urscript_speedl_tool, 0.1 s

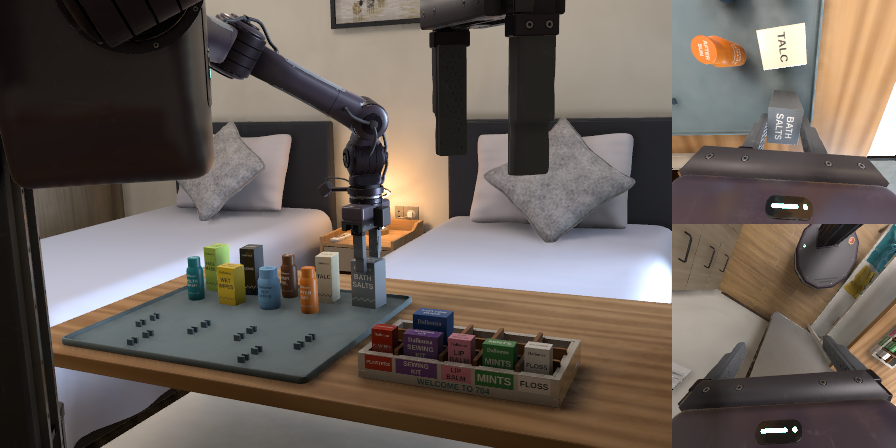R 91 44 472, 0 100 0, -20 0 98, 110. L 49 357 1445, 0 100 0, 54 0 84, 43. Base. Camera 448, -1 19 98, 100 4 0

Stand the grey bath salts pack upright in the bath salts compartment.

speedl(in_tool([0.000, 0.000, 0.000, 0.00, 0.00, 0.00]), a=5) # right
rq_move(0) # right
speedl(in_tool([0.000, 0.000, -0.035, 0.00, 0.00, 0.00]), a=5) # left
rq_move(163) # left
set_base([0.000, 0.000, 0.00])
